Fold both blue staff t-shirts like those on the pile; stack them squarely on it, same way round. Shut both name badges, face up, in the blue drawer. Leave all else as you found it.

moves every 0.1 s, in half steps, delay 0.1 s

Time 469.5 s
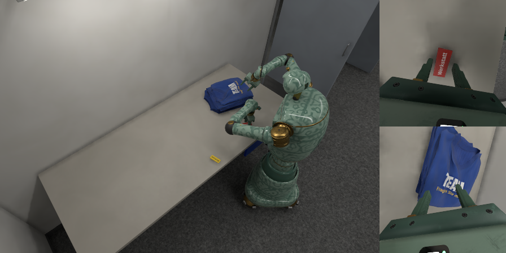C550 R600831622460588525425453546061e681789651 L604878567500600500523500403045e563817508

hold
hold
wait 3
L501500498502500501496
hold
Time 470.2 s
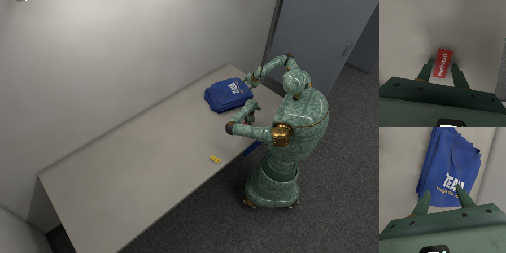C550 R600831622460588525425453546061e681789651 L604879567500600500523500403045e563817508

L501500498500500500500
L500498500500500500496
hold
L500498500500500500496
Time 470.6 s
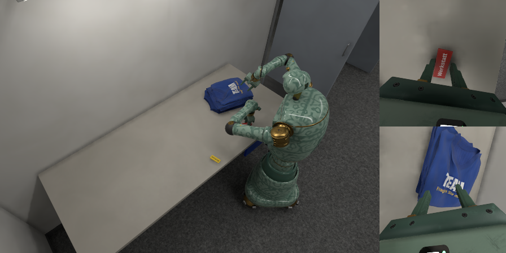C550 R600831622460588525425453546061e681789651 L604879567500600500523500403037e563817508

L501500498
L501500498500500500496
hold
L500500500500500500496
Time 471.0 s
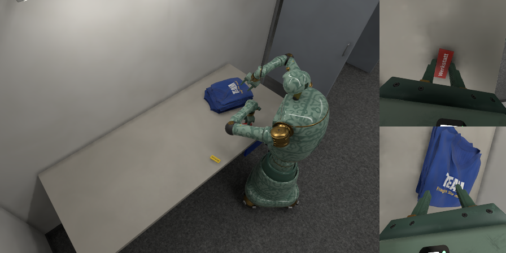C550 R600831622460588525425453546061e681789651 L604879567500600500523500403032e563817508

hold
L500500500500500500496
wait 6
L500480500
L497458500e492478501
L494450501
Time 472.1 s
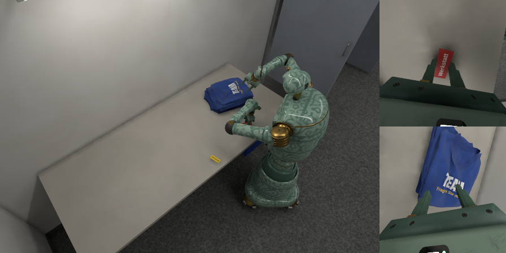C550 R600831622460588525425453546061e681789651 L604875567500600500523500403032e562814508

L492452501
L482452501500492500500
L469454501500484500500
L453456502500482500500
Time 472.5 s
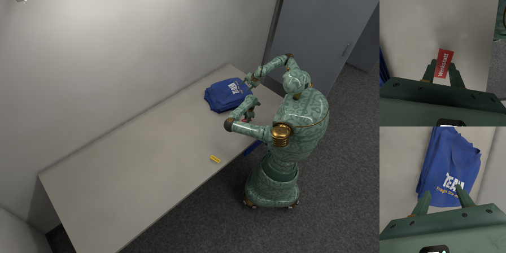C550 R600831622460588525425453546061e681789651 L600864568500600501528501404032e559807508

L440458502500482500500
L433464499500482500500
L431470498500482500500
L434476498500480500500
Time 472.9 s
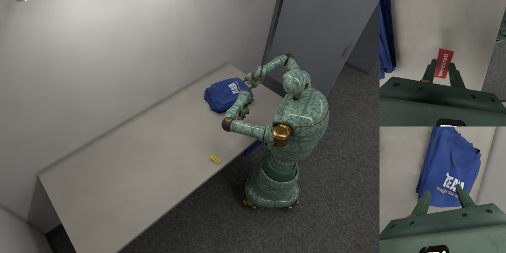C550 R600831622460588525425453546061e681789651 L586856568500600501541500409032e555800502

L437480497499478502500
L438486496499476502500
L436488494500476500500
L435490493500478500500
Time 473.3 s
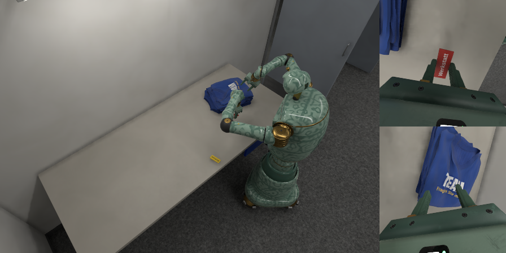C550 R600831622460588525425453546061e681789651 L572853567500600500556500417032e552797497

L438492493500480500500
L461496495499486502500
hold
L500500500
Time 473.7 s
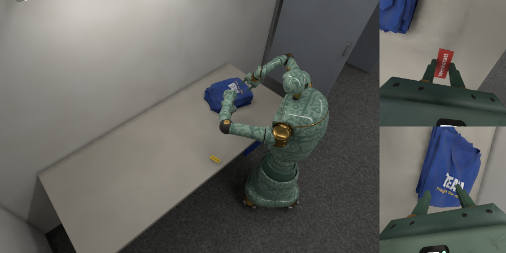C550 R600831622460588525425453546061e681789651 L563852566500600500565500424032e551796495

hold
hold
B497502498
B491506496
B484511493
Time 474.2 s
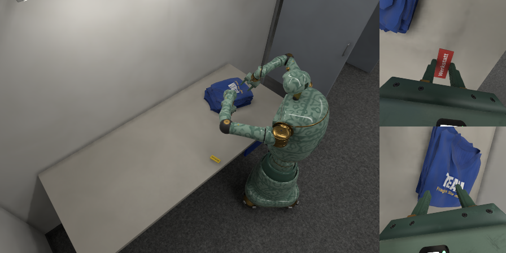C550 R601831622460588525425453546061e682789649 L564852566500600499564500423032e552796494

L504496495503500500500 B478516490
B472520486
B467524484
B463527482
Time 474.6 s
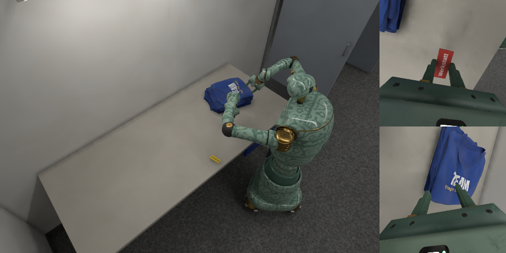C550 R610831612461588526426453549061e693789635 L571852558500600500561500421032e557796485

B458530480
B454533478
B452535477
B451537476
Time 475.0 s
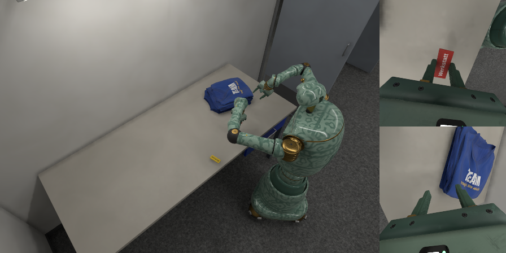C550 R625831595463588528429453553061e710789612 L583852543500600500556500417032e565796470

B449538475
B449537475
B449537475
B451536476
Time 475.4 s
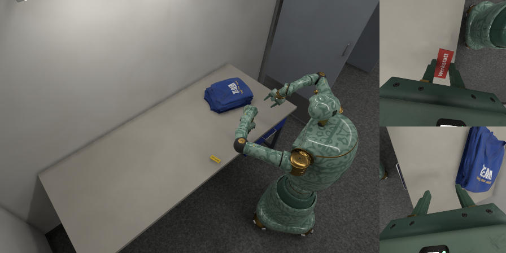C550 R642831573465588531434453558061e728789583 L596852524500600500550500413032e572796453

B453534477
B456532479
B459530480
B464527482
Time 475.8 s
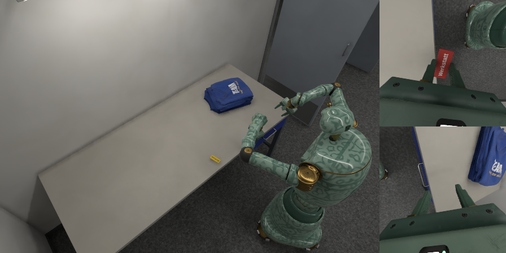C550 R656831551467588534438453563061e742789557 L606852506500600500544500410032e578796438

B469523485
B474518488
L499500502 B480514491
B486510493
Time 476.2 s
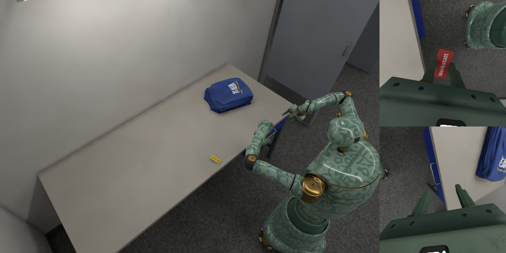C550 R663831537469588535441453565061e749789541 L612852494500600501540500408032e580796428

B492505496
hold
hold
hold
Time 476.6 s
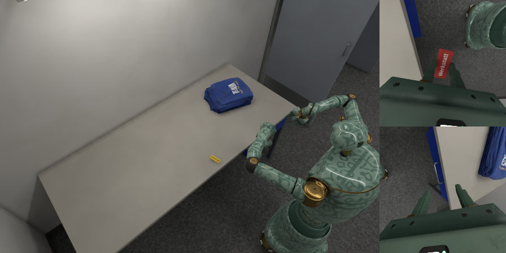C550 R665831535469588535441453566061e750789539 L613852492500600500539500408032e581796427

hold
hold
hold
hold
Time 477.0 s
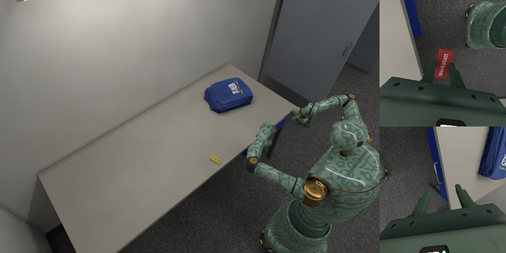C550 R665831535469588535441453566061e750789539 L613852492500600500539500408032e581796427

E506502
E523507
E539512
E542512
hold
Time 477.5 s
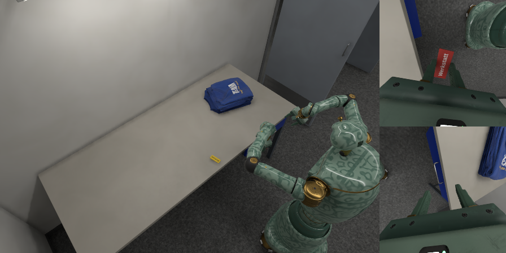C550 R665831535469588535441453566061e750789539 L613852492500600500539500408032e581796427

hold
hold
hold
hold
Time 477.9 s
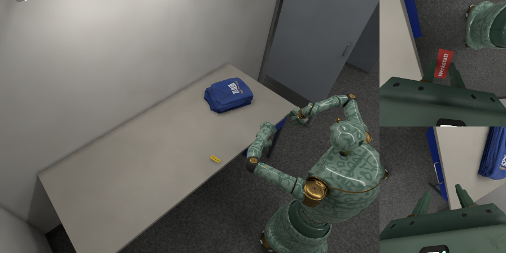C550 R665831535469588535441453566061e750789539 L613852492500600500539500408032e581796427

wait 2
R504536500508500507497
R508574502515502514494
R511588504517502515500
R510588503516502516500
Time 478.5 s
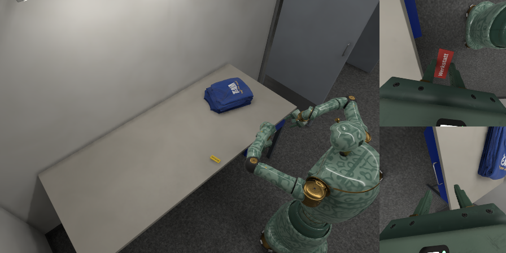C550 R666841535464584541445445563055e754797537 L613852492500600500539500408032e581796427

R508586502518502517500
R508584502519502516495
R508582502519502516500
R507584504518502517497
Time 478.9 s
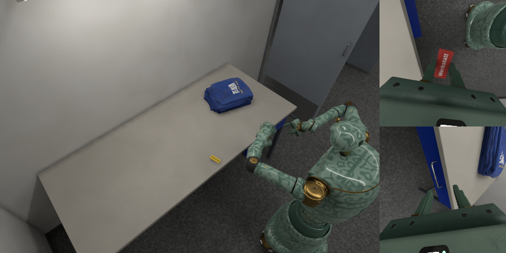C550 R668860536456573552453432556050e758809534 L613852492500600500539500408032e581796427

R505584507518502517500e502548485
R500586512520500517497e495548485
R494588518520500517500e487552483
R491586520519500518496e481554482
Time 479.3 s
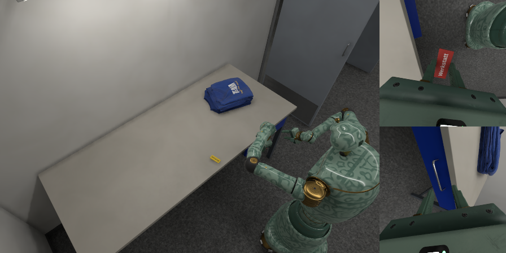C550 R668879539449559562462419545044e757819530 L613852492500600500539500408032e581796427

R488576525519500518500e475552483
R482562527520500517500
R478546529513500510500
R475534532505500503496
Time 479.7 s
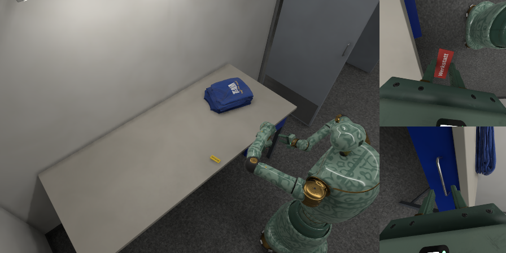C550 R665894544442543569473410533040e751829527 L613852492500600500539500408032e581796427

R469524537
R468516539
R479508525
hold
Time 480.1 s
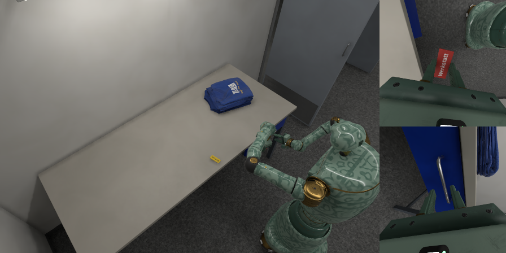C550 R658899552442542570473409532036e745831527 L613852492500600500539500408032e581796427

hold
hold
R492504509500500500497
R484510519
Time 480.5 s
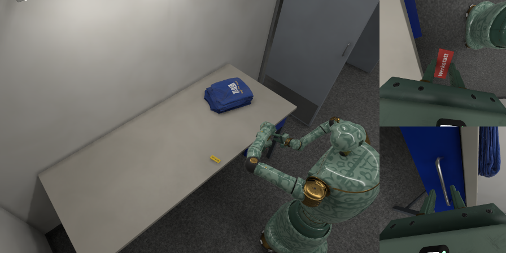C550 R658899552442542570473409532034e745831527 L613852492500600500539500408032e581796427

R481514521e476500502
R483512520500500500497e476498502
R483512520
R483512520
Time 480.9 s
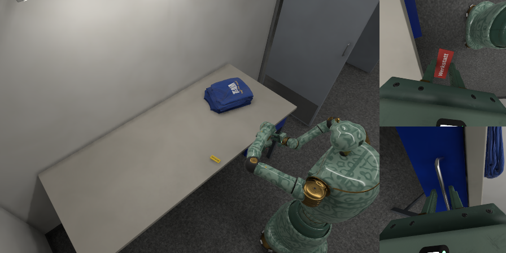C550 R654902557442542570473409532030e739832527 L613852492500600500539500408032e581796427

hold
R498502503
hold
hold
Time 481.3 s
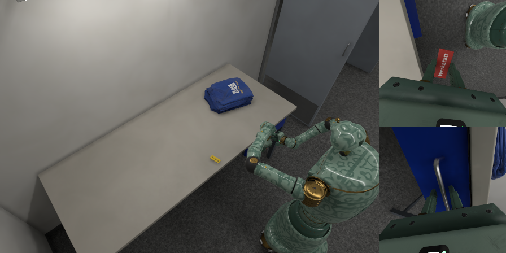C550 R652904560442542570473409532030e738832527 L613852492500600500539500408032e581796427

R501498498500500500470
hold
hold
hold
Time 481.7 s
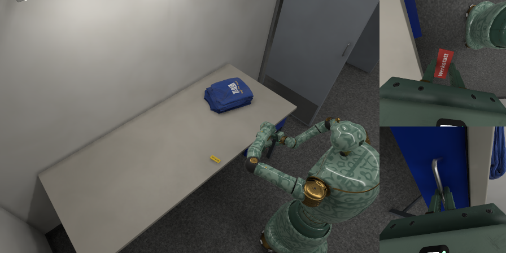C550 R652903560442542570473409531010e738832527 L613852492500600500539500408032e581796427

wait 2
R506504494
R508504491
R511504485
R516504481
R518504478
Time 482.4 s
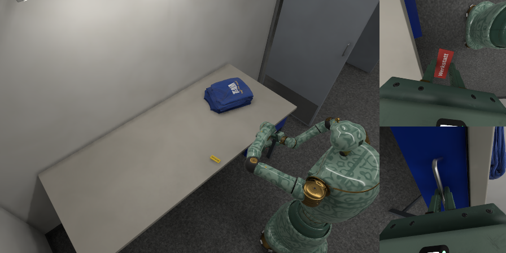C550 R652903559442541570473409531010e739832527 L613852492500600500539500408032e581796427

R520504474
R522504474
R523504472
R524504470
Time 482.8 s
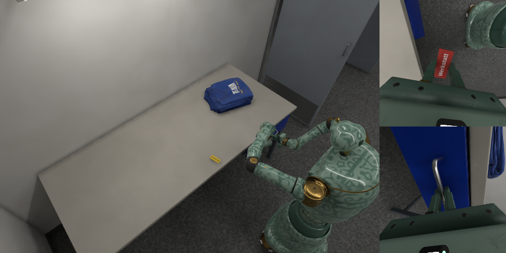C550 R656903555442541570473409531010e742833526 L613852492500600500539500408032e581796427

R524504470
R529504466e519500499
R531504463
R532504461
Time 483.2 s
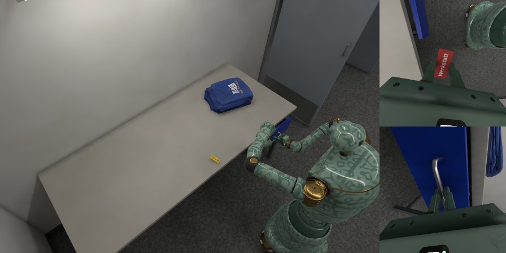C550 R661903549442541570473409531010e746833526 L613852492500600500539500408032e581796427

R534504457
R538502455
R540502451
R541502450
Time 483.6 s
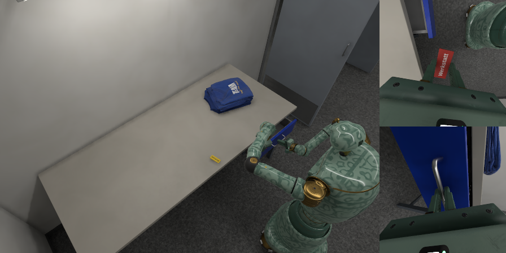C550 R668903541442541570473409531010e752835523 L613852492500600500539500408032e581796427

R543502446e525502489
R545502443
R544502445
R528502463
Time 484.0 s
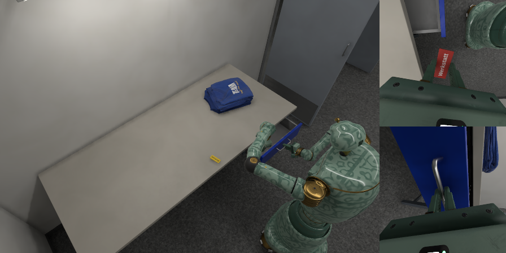C550 R677903530442541570473409531010e758836520 L613852492500600500539500408032e581796427

R512502484
hold
hold
hold
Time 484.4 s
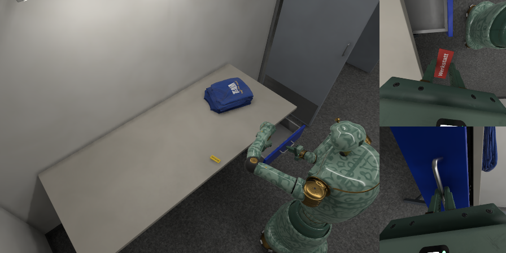C550 R679903527442542570473409531010e759836520 L613852492500600500539500408032e581796427

R498502496497498501500 B500500499
R494502494 B500499497
R490502494 B500499496
R486502492497496501500 B499499494
R482502492497496501500 B499499492
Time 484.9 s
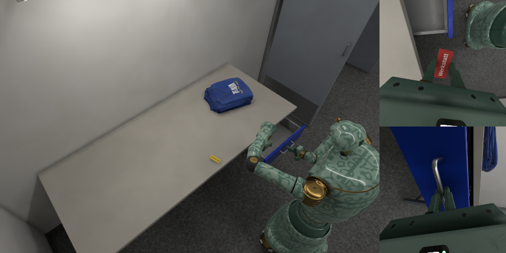C550 R679903527442542570473409532010e760836519 L615852493500600500538500407032e582796428

R478502490497494501500 B499498490
R474502490497494501500 B499497488
R470502488497494501500 B499497487
R466502487497494501500 B499497485
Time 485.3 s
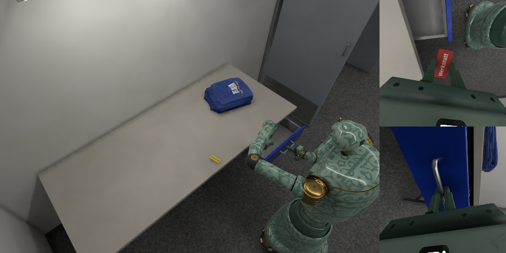C550 R679903527442542570472409532010e762838518 L619852496500600500535500406032e583796433

R463502485497492501500e472506506 B499497483
R460502486497492501500 B499497482
R456502485497492501500 B499496481
R454502485497490501500 B498496480
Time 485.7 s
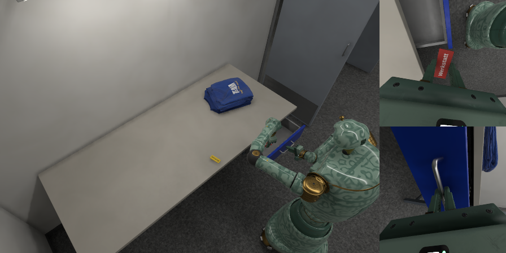C550 R679903527442542570472409532010e763839517 L625852501500600500530500404032e586796440

R451502482497490501500 B498496479
R451502483497490501500 B498495479
R448502480497490501500e464508504 B498495478
R445502480497490501500e461506506 B498495477
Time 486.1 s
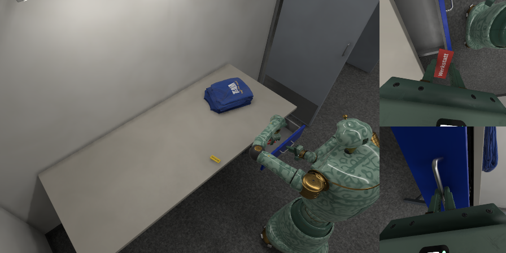C550 R679903527442542570472409531010e766841514 L634852507500600500523500403032e591796448

R444502479497488501500e460506504 B499495476
R443504480497488501500e463508504 B498495476
R444504479497488501500e463508502 B498496476
R444504478497488501500e461506502 B498496476
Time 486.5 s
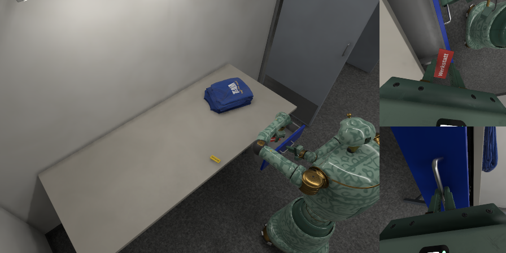C550 R679903528442542570472409531010e768842511 L644852512500600500516500401032e596796457

R444504477498488501500e462506503 B498495476
R442504478496488501500e460506501 B498495476
R444504477496488501500e462506503 B498495476
R446504477496488501500e463504501 B498495477
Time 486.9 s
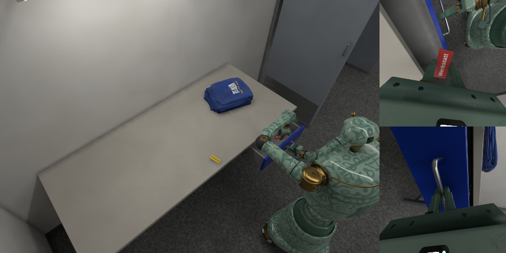C550 R679903528442542570472409531010e770843508 L654852517500600500509500400032e602796465

R448504476498488502500e465504503 B498496478
R451504478496490501500e465502501 B499496479
R451504477496490501500 B499496480
R453504478496490501500 B498496481
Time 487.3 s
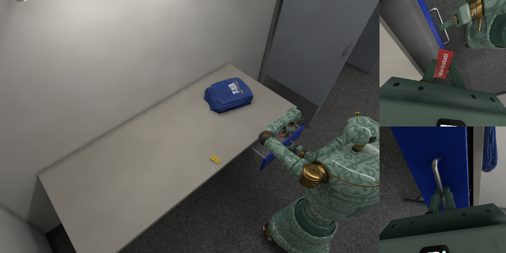C550 R679903528442542570473409531010e771843505 L663852521500600500502500400032e608796472

R457504479496490501500 B498496483
R460504480496490501500 B499497484
R462504479496492501500 B499497485
R466504482498492502500 B499497487
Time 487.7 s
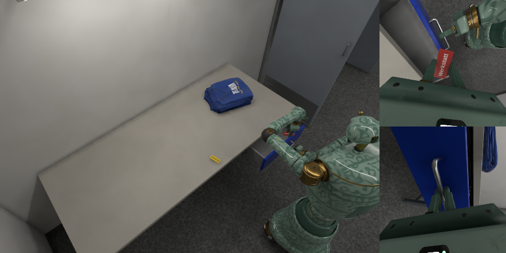C550 R679903528442542570473409531010e772844502 L670852523500600500497500400032e613796477

R470504483 B499498489
R473504484496494500500 B499498490
R475504484e482498504 B499498491
R481504485496496500500 B500499494
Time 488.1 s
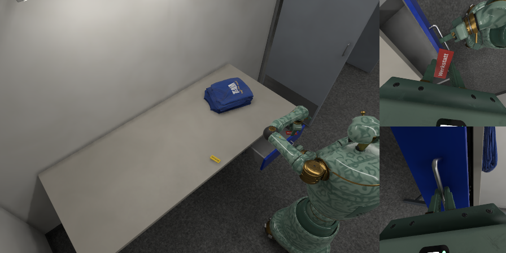C550 R679903528442542570472409531010e772844501 L674852524500600500494500400032e616796480

R485504485498496502500 B500499496
B500499497
R491504487
hold
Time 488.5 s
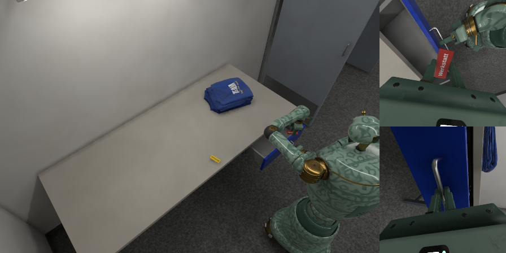C550 R679903528442541570473409531010e772844500 L676852525500600500493500400032e617796482

hold
R507498488500500500500 L492512506500486500500
R515498479 L485524511500474500500
R520498473 L483528513500468500500
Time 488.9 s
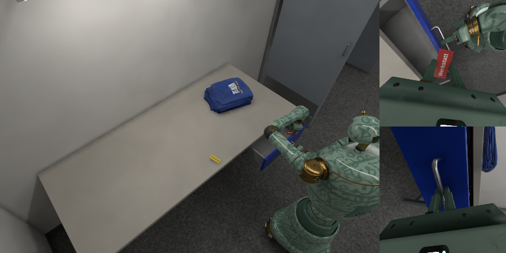C550 R680903526442541570473409531010e774844500 L674855526501600500503500400032e617797481

R522498469 L483528511500468500500
R522498469 L483528513502468502500
R520498471 L483530513502468500500
R520500471 L485530513500470500500
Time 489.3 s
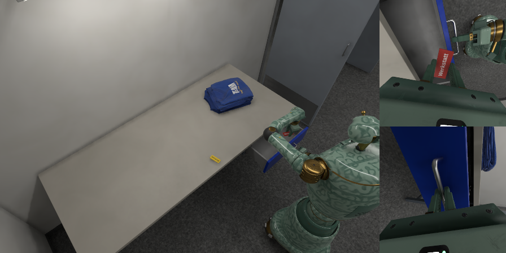C550 R685903521442541570473409531010e778846498 L670861530500600500527500404032e617800481

R520500471 L483530511500470500500
R522500469e516504493 L483528513500468502500
R522500469e516502495 L483528513500468500500
R520500471 L485528513500470500500
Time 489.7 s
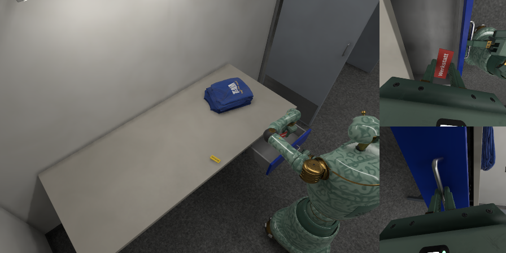C550 R689903516442541570473409531010e782847496 L667868533500600500549499413032e618803481

R520500473 L485526511502472500500
R513500481 L492516506502482500500
L496506502
R500500494
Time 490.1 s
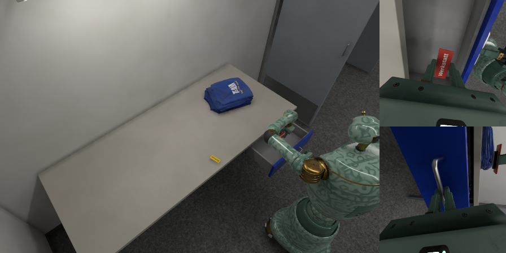C550 R691903513442541570473409531010e784847495 L665872535500600500561500420032e618805480

hold
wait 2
L502496498
hold
hold
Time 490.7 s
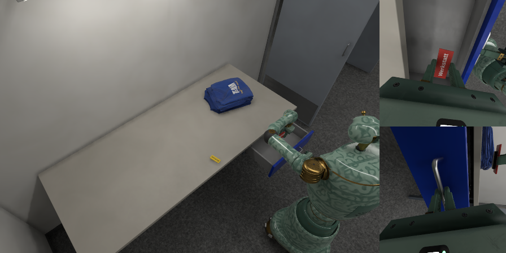C550 R691903513442541570473409531010e784847495 L665872535500600500560500420032e618805480

L500498498
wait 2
E509501
E533503
E564505
E588507
